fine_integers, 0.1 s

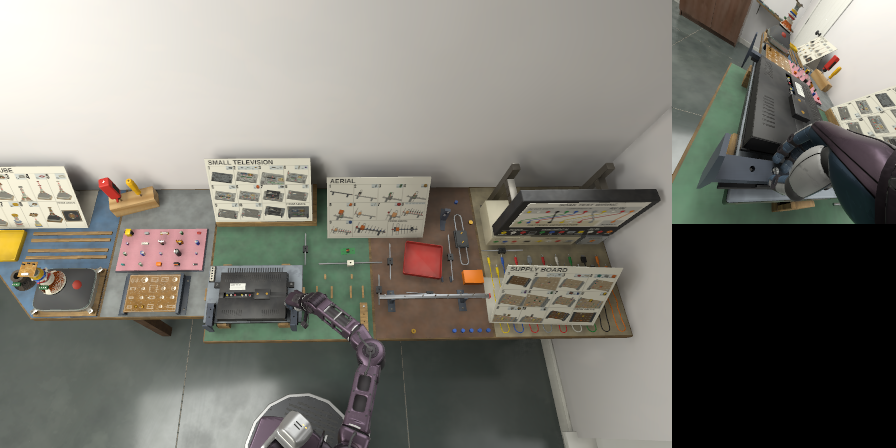R 492 171 862, -4 0 -100, 18 98 0, 11, tips 13 26 104, 21 52 105, 5 49 105, -8 35 51, -18 33 47. Base. Camera 141 -98 2472, 41 13 -90, 33 -95 1
49164,17113,86187,-2736,-30938,-14,1146,1290,2627,10449,2094,5215,10548,536,4851,10463,-800,3457,5139,-1755,3310,4668,0,0,0

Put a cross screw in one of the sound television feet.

49193,17129,86840,-2734,-30938,-11,1126,1287,2738,10452,2093,5229,10548,537,4931,10483,-807,3472,5125,-1771,3308,4705,-5,7,0
